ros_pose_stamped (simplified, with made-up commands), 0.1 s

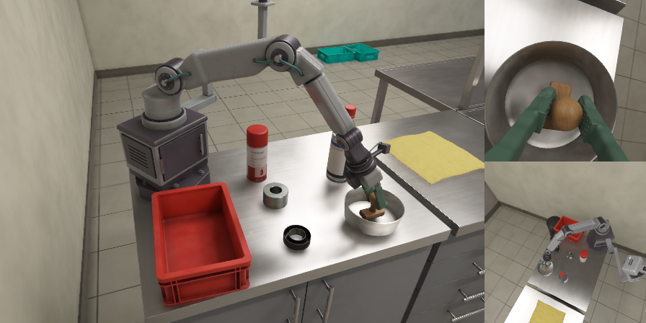R 556 219 891, 35 32 -88, 82 -56 13, 23. Camera 729 -548 1488, -53 64 -56, 78 63 -1
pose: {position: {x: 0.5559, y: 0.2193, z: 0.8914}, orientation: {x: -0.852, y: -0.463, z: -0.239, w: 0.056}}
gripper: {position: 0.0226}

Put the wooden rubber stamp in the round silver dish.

pose: {position: {x: 0.5559, y: 0.2194, z: 0.8814}, orientation: {x: -0.854, y: -0.458, z: -0.239, w: 0.055}}
gripper: {position: 0.0132}
